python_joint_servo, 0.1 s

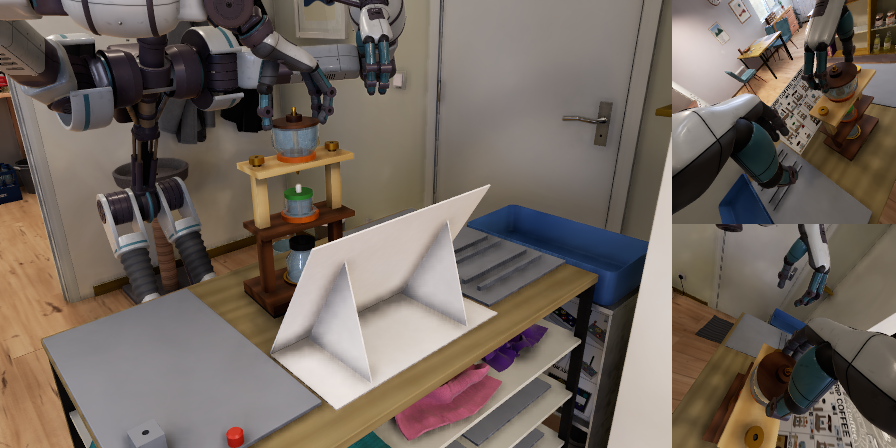R joints 146 33 -109 99 -49 51 154, 679 41 387, -1 1 -100, 16 99 1, 91, tips 22 2 153, 30 114 155, 6 113 154. L joints 111 66 -54 115 89 -84 18, 651 282 423, 0 0 -100, -86 50 0, 59, tips 21 -18 153, 34 -98 154, 9 -98 154. Torso joints 448. Base. Camera 1548 -568 588, -72 58 -38, 64 77 -3
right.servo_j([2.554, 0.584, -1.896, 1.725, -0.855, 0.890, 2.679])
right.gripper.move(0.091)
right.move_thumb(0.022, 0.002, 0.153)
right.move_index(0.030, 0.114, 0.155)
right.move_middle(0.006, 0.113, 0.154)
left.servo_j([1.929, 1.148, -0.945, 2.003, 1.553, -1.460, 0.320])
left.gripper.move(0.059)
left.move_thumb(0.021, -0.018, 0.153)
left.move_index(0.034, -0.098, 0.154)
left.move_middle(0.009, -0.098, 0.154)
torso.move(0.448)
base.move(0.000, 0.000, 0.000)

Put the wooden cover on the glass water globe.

right.servo_j([2.551, 0.585, -1.897, 1.724, -0.857, 0.889, 2.676])
right.gripper.move(0.076)
right.move_thumb(0.022, 0.017, 0.154)
right.move_index(0.030, 0.105, 0.156)
right.move_middle(0.006, 0.107, 0.154)
left.gripper.move(0.060)
